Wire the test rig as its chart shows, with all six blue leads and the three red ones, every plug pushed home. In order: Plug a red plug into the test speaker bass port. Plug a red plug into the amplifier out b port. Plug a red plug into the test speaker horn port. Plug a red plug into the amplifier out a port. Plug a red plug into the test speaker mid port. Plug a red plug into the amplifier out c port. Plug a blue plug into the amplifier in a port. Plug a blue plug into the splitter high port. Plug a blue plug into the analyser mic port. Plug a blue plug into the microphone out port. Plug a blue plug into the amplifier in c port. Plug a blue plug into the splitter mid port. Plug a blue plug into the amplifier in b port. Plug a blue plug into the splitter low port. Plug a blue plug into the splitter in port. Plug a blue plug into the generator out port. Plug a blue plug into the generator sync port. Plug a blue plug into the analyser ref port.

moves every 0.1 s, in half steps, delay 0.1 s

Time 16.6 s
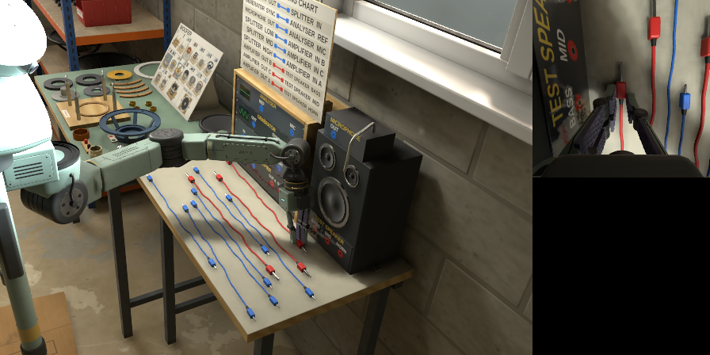C532 R539732550510597480411500455014e445684581

hold
hold
hold
R495480497500498500500
R491464496500494500500
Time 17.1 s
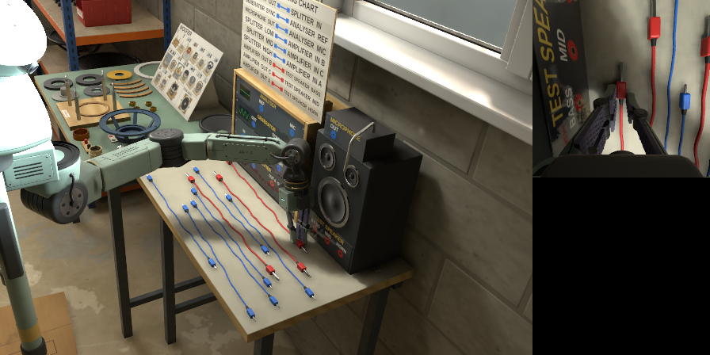C532 R538732550510597480411500455014e445684581

R493464496500484500500e491476507
R497478497500472500500
R499486496500464500500
R498488499500462500500
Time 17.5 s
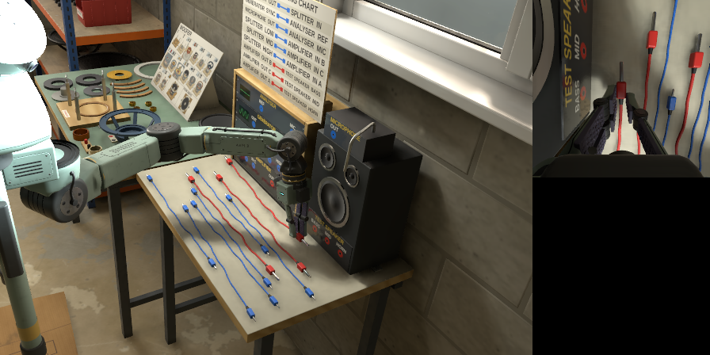C532 R537726549513597482419500442014e443681583

R498486499500462500500
R499486498499462502500e494486502
R499486498499462502500e497482503
R499486498500462500500
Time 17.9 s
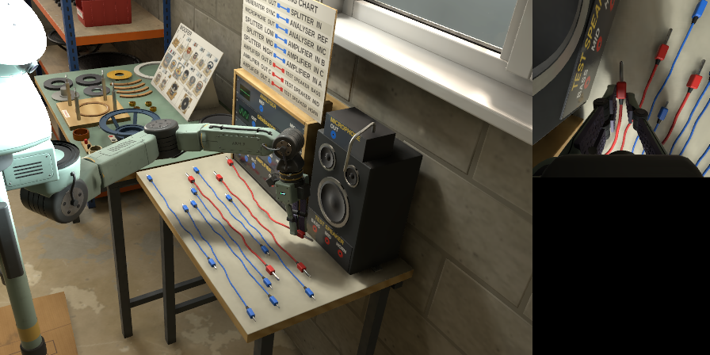C532 R537723549517598486438500422014e441679584

R497486497500462500500
R497488497500460500500
R497488497501462502500
R497486497501462502500
